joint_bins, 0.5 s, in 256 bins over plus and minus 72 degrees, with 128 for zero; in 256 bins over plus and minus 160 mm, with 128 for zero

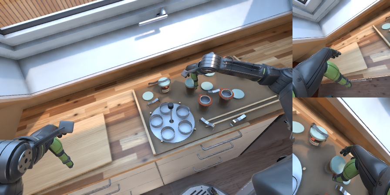R joints 74 52 -64 102 49 -86 57, 562 -281 109, 1 -3 -100, 97 -25 1, 82, tips 15 -1 124, 24 95 125, 6 95 125, -10 41 65, -22 40 58. L joints 106 67 -66 104 83 -96 35, 463 337 306, 0 0 -100, -100 0 0, 96, tips 15 12 123, 21 -106 124, 4 -106 125, -13 -107 122, -28 -104 102. Torso joints 435. Base. Camera 149 156 720, 60 -23 -77, -53 -84 -16

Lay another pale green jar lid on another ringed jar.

137 112 130 113 133 128 112 218 128 128 128 128 128 128 128 128 128 128 127 129 128 127 129 128 128 128 128 128 128 128 255 128 128 128 128 128 128 128 128 128 128 128 128 128 128 128 128 128 128 128
